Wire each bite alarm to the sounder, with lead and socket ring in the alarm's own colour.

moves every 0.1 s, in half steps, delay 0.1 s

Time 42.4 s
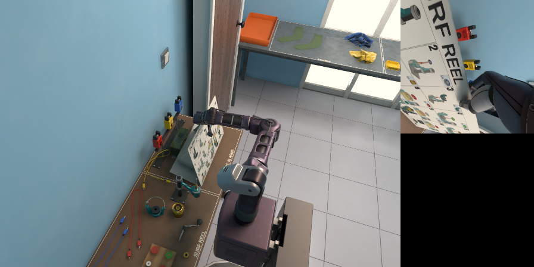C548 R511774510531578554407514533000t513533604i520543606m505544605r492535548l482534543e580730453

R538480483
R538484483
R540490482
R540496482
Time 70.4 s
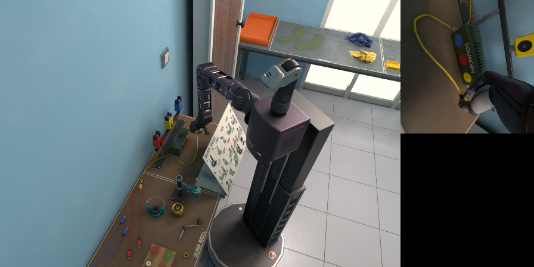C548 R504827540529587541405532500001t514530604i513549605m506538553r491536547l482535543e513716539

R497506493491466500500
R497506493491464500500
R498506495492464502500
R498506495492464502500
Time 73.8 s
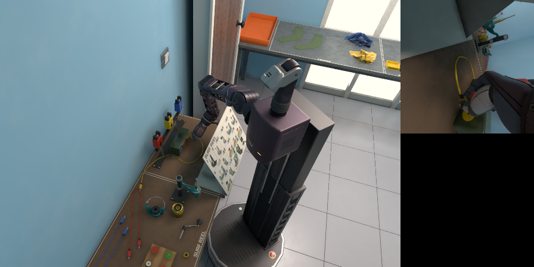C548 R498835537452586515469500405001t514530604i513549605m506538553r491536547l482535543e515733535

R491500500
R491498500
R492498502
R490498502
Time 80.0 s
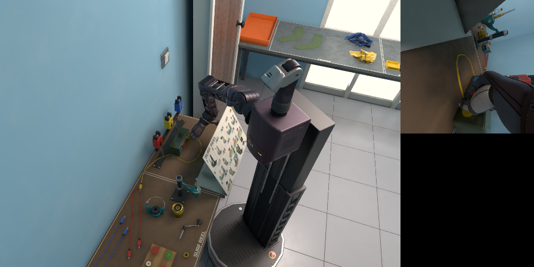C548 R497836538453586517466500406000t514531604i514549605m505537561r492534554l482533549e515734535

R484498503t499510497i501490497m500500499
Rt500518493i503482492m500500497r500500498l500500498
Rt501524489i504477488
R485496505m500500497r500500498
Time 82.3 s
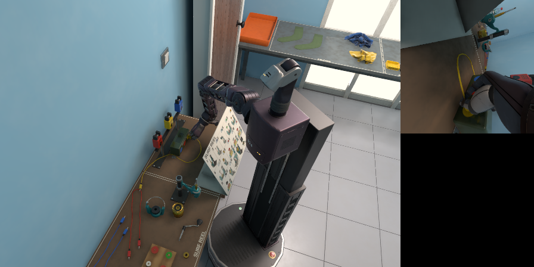C548 R496836538452586517466500406000t514534604i514546604m505538553r492536547l482535543e515734535

Rt501517493i503484493
Rt502518492i501484492
Rt501511495i499490495m500499502r500500501l500500501
Rt500497500i499503500m500497504r500499502l501498504
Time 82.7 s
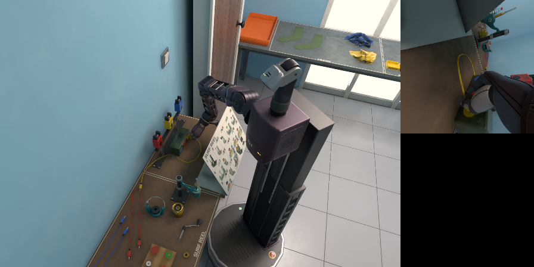C548 R496837538453586517466500406000t513534603i515544604m505538553r491536547l481535543e515734535

Rt500487501i498513501m500500506r500498507
Rt500486501i498514501m500499507r500499504l500499503
Rt500488501i498513501m500500503
Rt500495500i499505500m500500502r500500502l500500501
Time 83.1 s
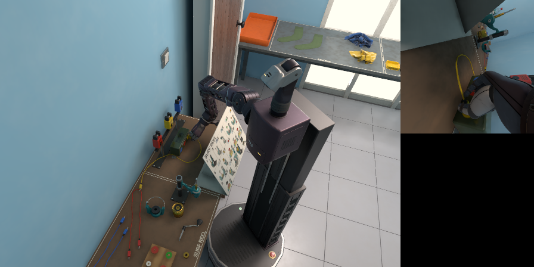C548 R497836537452586517466500406013t513521604i513558605m505536560r491535552l481534547e515734535

Ri499500500m500500502l500500502
hold
Rm500500502r500500502
R501498497m500501501l501500501
R503492497
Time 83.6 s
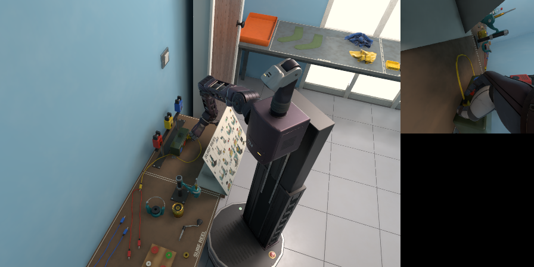C548 R497836538452586517466500406015t513520604i512558605m505536562r491534555l481534549e515734535

R505484496r500499501
R506474495l500499501
R508470494
R511466495
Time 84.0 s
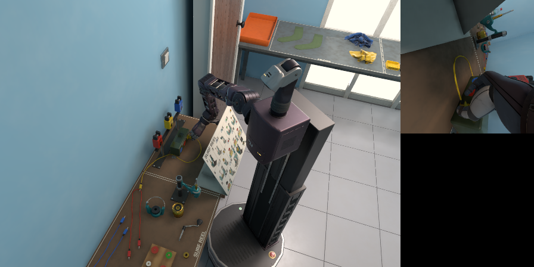C548 R498832537452586517466500406015t513520604i512558605m505537562r491534556l482533550e515729537

R511466495
R510468493
R508474494
R505484496
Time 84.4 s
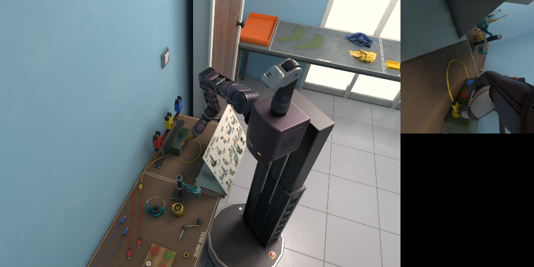C548 R500826536452586517466500406015t513520604i512558605m505537562r491533556l482533550e516722539

hold
hold
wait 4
R500500500
hold
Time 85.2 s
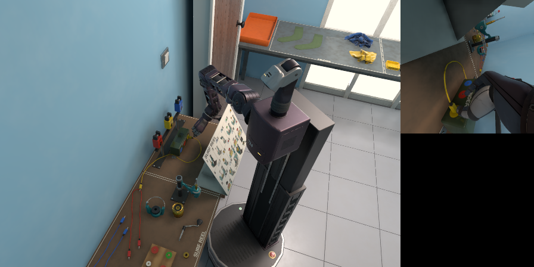C548 R500825536452586517466500406015t513520604i512558605m505537562r491533556l482533550e516722539

hold
hold
R491482489503498501500
R482462480508494503500
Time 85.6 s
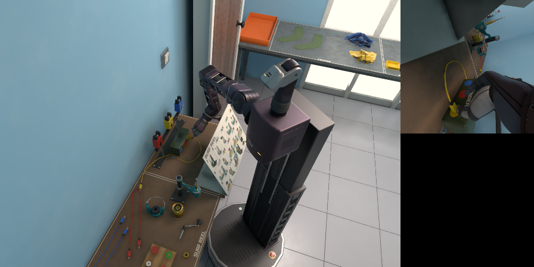C548 R499824536452586517466500406015t513520604i512558605m505537562r491533556l482533550e516720540

R471444471511492504500
R467432467511492504500
R463422462513490505500
R463416458513488505500
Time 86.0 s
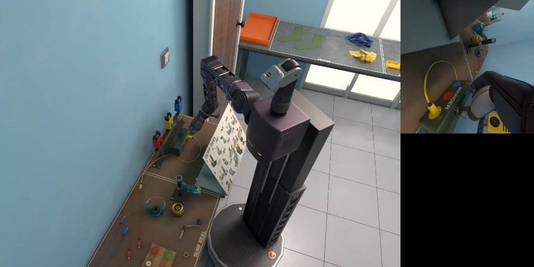C548 R492808529448582522473509404015t513520604i512558605m505537562r491533556l482533550e519704543

R467416456513488505500e541424512
R472424458513490505500e539434509
R478434462511490506500
R484442465509492505500
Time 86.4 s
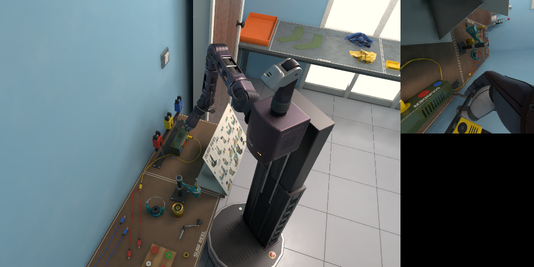C548 R487794522444579525479516404015t513520604i512558605m505537562r491533556l482533550e526690545

R487450471508494503500
R489460476507494501500
R493478485
hold
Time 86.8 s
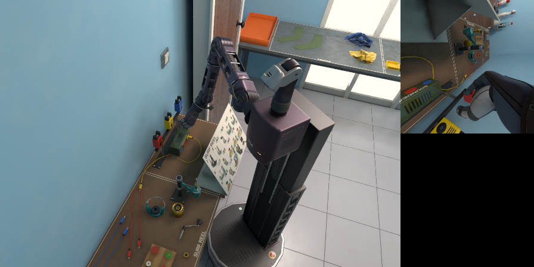C548 R485786518442577527483520404015t513520604i512558605m505537562r491533556l482533550e530684544

hold
R500500496
R500500496
B500500501
B503502508
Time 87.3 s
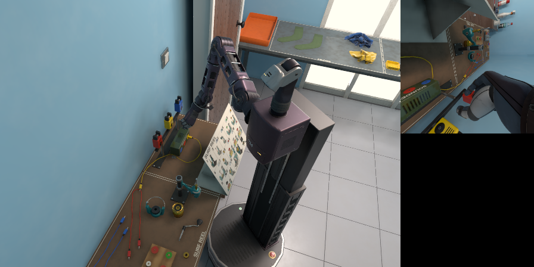C548 R484786518442577526483520404015t513520604i512558605m505537562r491533556l482533550e530684544

B509505520
B515508535
B520511548
B524514560
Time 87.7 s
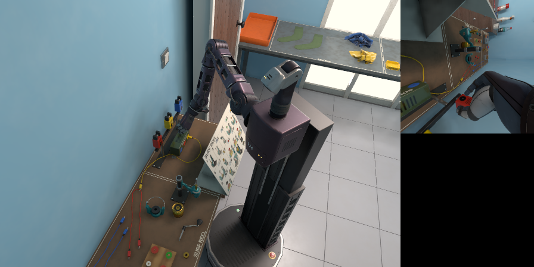C548 R473786499439577519494520402015t513520604i512558605m505537562r491533556l482533550e517684533

B527517567
R502498495501500502500 B529518572
B530518574
B529518572
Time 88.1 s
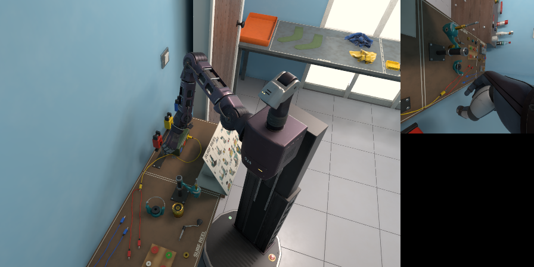C548 R459786465436576508512520403015t513520604i512558605m505537562r491533556l482533550e494684504

B527517569
B524514560
B520512551
R503500501 B515509536
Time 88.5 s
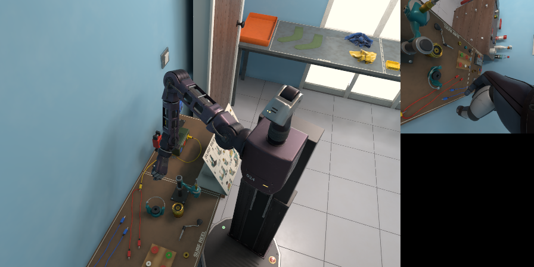C548 R451786430436576496530520407015t513520604i512558605m505537562r491533556l482533550e479684475

B510506523
B504502509
hold
hold
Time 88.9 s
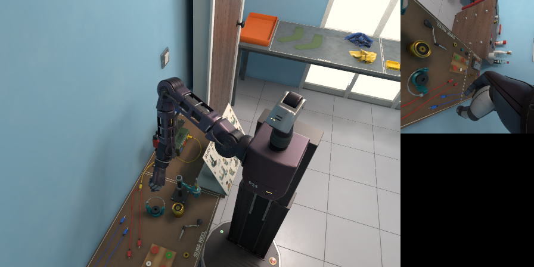C548 R450786422436576493534520408015t513520604i512558605m505537562r491533556l482533550e476684468

hold
hold
hold
hold
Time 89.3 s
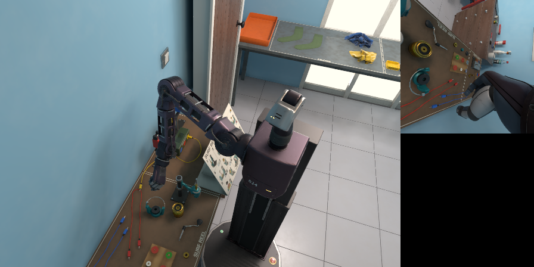C548 R450786422436576493534520408015t513520604i512558605m505537562r491533556l482533550e476684468

hold
hold
hold
R500500496501498502500
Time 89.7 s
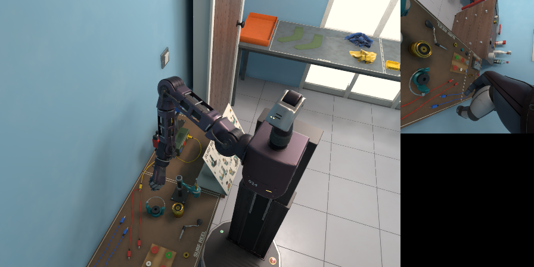C548 R450786423436576493534520408015t513520604i512558605m505537562r491533556l482533550e476684468

R498502496502494505500
R497504497504492509500
R496506495506488513500e499514503
R493508494507484516500
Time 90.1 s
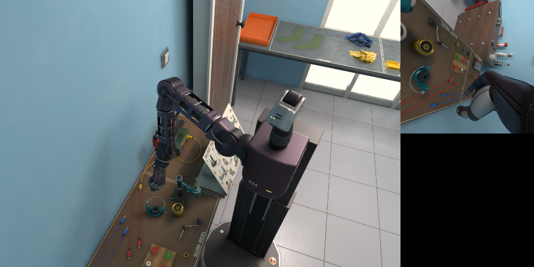C548 R449787422431572490539526411015t513520604i512558605m505537562r491533556l482533550e475685468

R491508495509480520500
R489510494513478523500e493514499
R488512492513474525500e494518501
R487512491515470528500e493522499
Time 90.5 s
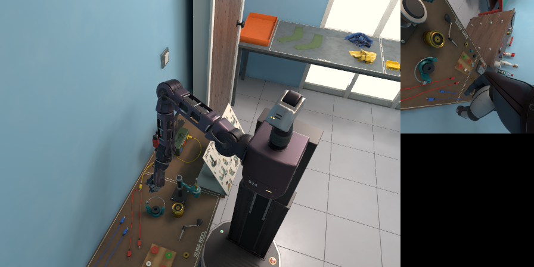C548 R447789421423562484547538420015t513520604i512558605m505537562r491533556l482533550e474689468

R485514491517468532500e493524499
R483514488518464536500e493528499
R484514485521462537500e491528495
R485514482523458540500e491530495
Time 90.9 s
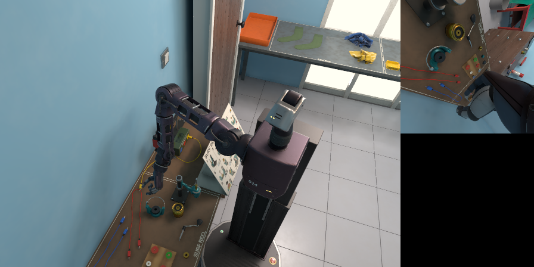C548 R443791419416545471553559439015t513520604i512558605m505537562r491533556l482533550e473694467

R485514481526456543500e490530493
R485516481527454545500e485528487
R487516477530452546500e488532488
R488516473531450548500e487530486
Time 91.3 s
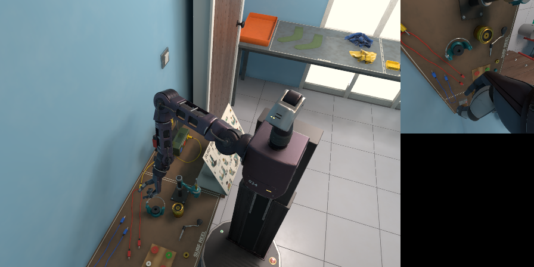C548 R439794414418526449545584470015t513520604i512558605m505537562r491533556l482533550e470700465

R489516472533448549500e486530484
R491518471536446550500e485526481
R492518468538446549500e488528479
R494518468539444551500e488526479
